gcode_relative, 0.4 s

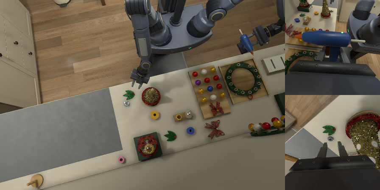R 372 -387 952, 30 -38 -88, 49 85 -20, 35. L 295 335 1047, 5 -82 -57, -100 -6 1, 41. Base. Camera 690 -419 2039, -22 5 -97, 24 97 0

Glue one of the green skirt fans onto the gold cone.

T1 G91 G1 X2.2 Y-16.1 Z-25.6 A9.2 B-3.1 C0.5 S34.6
T2 G91 G1 X0.2 Y-0.3 Z0.0 A0.0 B0.0 C0.0 S38.8
